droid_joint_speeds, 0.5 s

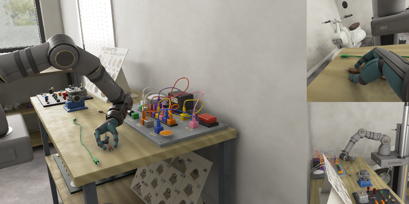R joints 14 69 26 79 -54 104 -122, 400 -124 11, -8 -84 -53, -100 9 0, 12, tips 12 22 104, 13 57 105, 5 36 62. Torso joints 579. Base. Camera 137 -942 378, 45 85 -26, 87 -48 -6

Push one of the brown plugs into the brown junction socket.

[0.00, 0.01, 0.00, -0.02, 0.00, 0.00, 0.00, 0.93, 0.000, 0.010, 0.000, 0.000, -0.008, 0.000, 0.000, 0.000, 0.000, 0.000, 0.000, 0.000, 0.000]
